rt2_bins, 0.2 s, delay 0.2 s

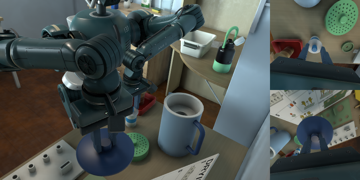R 543 -327 1022, 0 1 -100, -8 -100 -1, 26. L 337 -74 851, 0 1 -100, 0 -100 -1, 40. Base. Camera 813 -493 1387, -61 55 -58, 64 76 5

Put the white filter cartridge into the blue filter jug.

0 128 128 128 128 128 128 255 128 128 128 128 128 128 255 128 128 128
